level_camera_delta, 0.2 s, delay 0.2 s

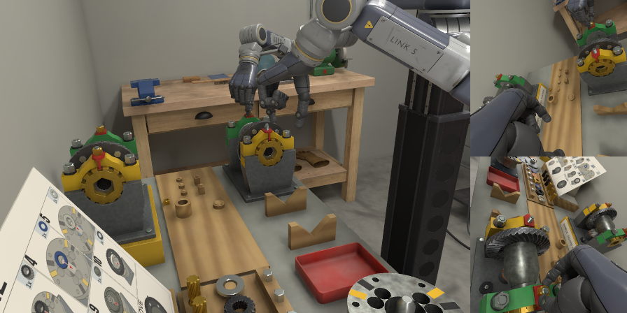R 28 309 1094, 0 100 0, -33 0 -95, 4, tips 12 34 124, 17 60 126, 7 45 63, -10 43 56, -22 42 51. L 87 216 688, 0 100 0, 73 0 -69, 27, tips 15 -17 124, 15 -76 125, 6 -43 74, -10 -40 66, -22 -39 60. Base. Camera 505, -2 39 92, 100 5 0

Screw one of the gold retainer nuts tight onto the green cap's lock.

R500500500500501500507t500494500i499506500m500500501r500500501l500500500 L500500500500500500499t500500500m500500500r501500500l500500500 B500500500
